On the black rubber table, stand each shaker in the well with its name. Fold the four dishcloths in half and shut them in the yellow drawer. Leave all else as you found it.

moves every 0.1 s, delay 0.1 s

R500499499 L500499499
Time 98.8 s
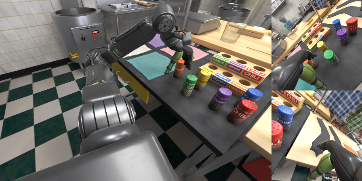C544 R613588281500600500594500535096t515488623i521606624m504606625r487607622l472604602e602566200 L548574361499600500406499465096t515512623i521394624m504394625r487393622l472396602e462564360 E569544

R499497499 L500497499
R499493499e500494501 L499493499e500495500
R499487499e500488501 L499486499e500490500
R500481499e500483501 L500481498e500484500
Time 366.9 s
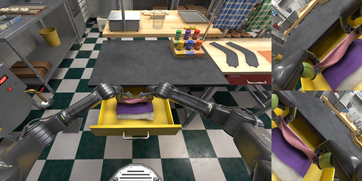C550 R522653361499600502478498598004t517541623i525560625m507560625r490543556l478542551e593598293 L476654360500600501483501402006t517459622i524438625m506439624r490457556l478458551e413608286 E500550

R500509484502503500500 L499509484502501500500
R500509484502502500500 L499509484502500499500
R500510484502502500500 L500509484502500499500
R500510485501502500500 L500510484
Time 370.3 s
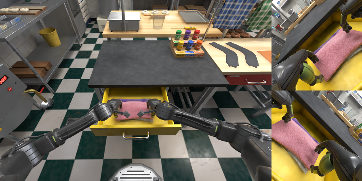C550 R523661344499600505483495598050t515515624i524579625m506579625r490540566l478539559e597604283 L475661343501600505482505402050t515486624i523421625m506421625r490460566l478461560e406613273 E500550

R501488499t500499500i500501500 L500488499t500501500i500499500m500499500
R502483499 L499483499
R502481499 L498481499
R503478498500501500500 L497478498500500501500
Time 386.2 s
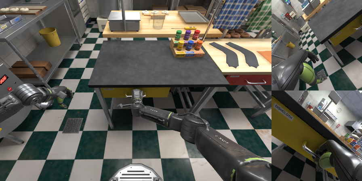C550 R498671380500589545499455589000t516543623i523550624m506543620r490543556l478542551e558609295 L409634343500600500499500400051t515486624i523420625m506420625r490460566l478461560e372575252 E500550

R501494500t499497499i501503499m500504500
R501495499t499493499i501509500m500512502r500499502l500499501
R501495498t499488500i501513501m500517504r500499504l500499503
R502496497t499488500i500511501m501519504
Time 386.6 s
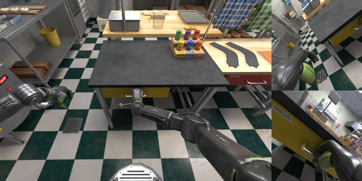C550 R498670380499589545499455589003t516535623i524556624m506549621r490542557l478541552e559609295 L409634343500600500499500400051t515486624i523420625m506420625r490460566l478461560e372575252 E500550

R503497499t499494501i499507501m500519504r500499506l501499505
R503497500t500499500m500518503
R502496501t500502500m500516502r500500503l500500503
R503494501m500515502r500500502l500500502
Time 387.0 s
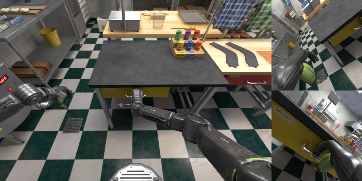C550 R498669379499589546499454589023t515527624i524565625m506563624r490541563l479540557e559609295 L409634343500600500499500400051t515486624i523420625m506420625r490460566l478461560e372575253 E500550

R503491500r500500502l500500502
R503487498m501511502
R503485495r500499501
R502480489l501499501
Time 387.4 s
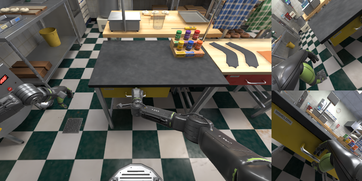C550 R499666377500589545499455589025t515528624i524565626m506570626r490541565l478540559e563609295 L409634343500600500499500400051t515486624i523420625m506420625r490460566l478461560e372575252 E500550

R502475483t500495500i500505500m500511500e517496502
R504474478
R508483474498500500500t500493500i500507500m500502499
R512485475497500500500t500493500i500507500m500498499
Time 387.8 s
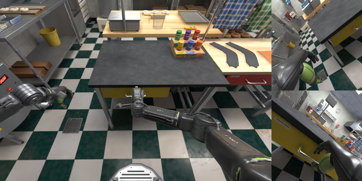C550 R500657370499589545500455589036t515524624i524570626m507580626r490540566l479539560e571608294 L409634343500600500499500400051t515486624i523420625m506420625r490460566l478461560e372575252 E500550

R516487476496500500500t500493501i500507500m500499500
R519487477495500499500t500493501i500506500m500501500
R521487477495500499500t500494500i500505500m500503500e524494496
R521488477495501500500t500494500i500506500m500505500e524493495
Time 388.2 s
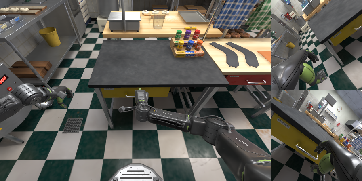C550 R506651360500592540499460592049t515515625i524578626m507579626r490540566l479539560e581607291 L409634343500600500499500400051t515486624i523420625m506420625r490460566l478461560e372575252 E500550

R521488477495501500500e523494493
R521487477496500500500t500494500i500506500m500506500e523494492
R521488477496500500500i500505500e523493492
R520488478495500500500t500494500i500506500m500506500
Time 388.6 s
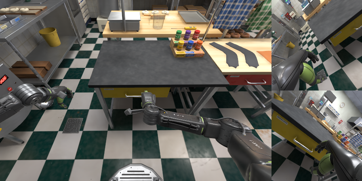C550 R515646350500594534500466594062t515509625i524585626m507585626r490540566l479539560e592605288 L409634343500600500499500400051t515486624i523420625m506420625r490460566l478461560e372575252 E500550

R519488479495500500500t500494500i500505500m500505500
R517490482496501500500t500495500i500505500m500505500
R515491484497501500500t500495500i500505500m500505500
R513492487498500500500
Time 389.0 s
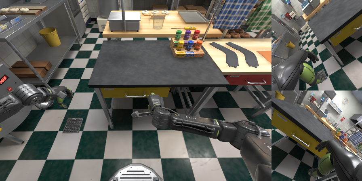C550 R523642342500596528501472596075t515502625i524592626m507592626r490540566l479539560e599602285 L409634343500600500499500400051t515486624i523420625m506420625r490460566l478461560e371575252 E500550

R510494489498500500500
R506496493
hold
hold
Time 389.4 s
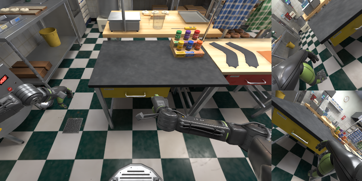C550 R526640338500597526501474597080t514499625i524594626m507594626r490540566l479539560e602601283 L409634343500600500499500400051t515486624i523420625m506420625r490460566l478461560e371575252 E500550

hold
hold
hold
hold
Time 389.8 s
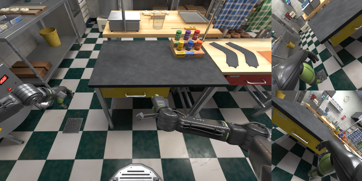C550 R526640338500597526501474597080t514499625i524594626m507594626r490540566l479539560e602601283 L409634343500600500499500400051t515486624i523420625m506420625r490460566l478461560e372575252 E500550

hold
hold
hold
hold
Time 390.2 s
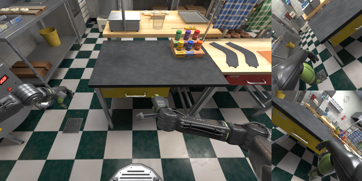C550 R526640338500597526501474597080t514499625i524594626m507594626r490540566l479539560e602601283 L409634343500600500499500400051t515486624i523420625m506420625r490460566l478461560e371575252 E500550

done
